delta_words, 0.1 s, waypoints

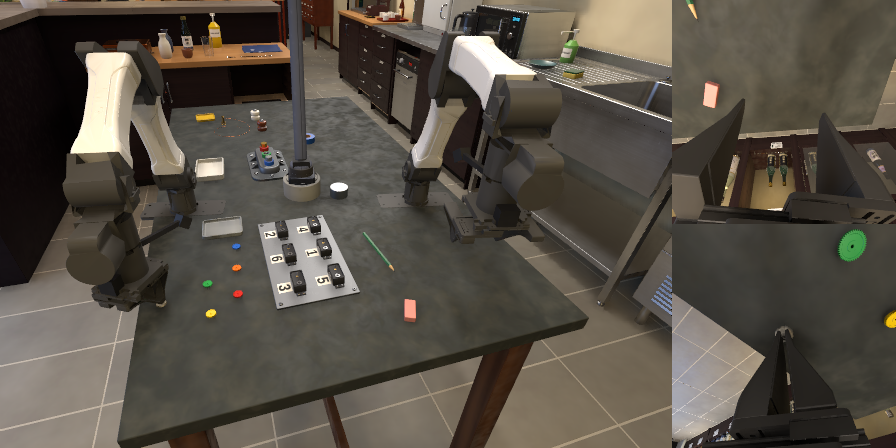R -313 509 501, 1 100 -6, 97 -3 -24, 4. L 251 395 549, 3 100 2, 100 -3 2, 75. Camera 1375, 1 56 83, 100 -2 0

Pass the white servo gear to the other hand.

R up 13 tipaway 0 close 2 L left 4 down 1 away 6 tipnear 2 cw 1 tipleft 1 close 29
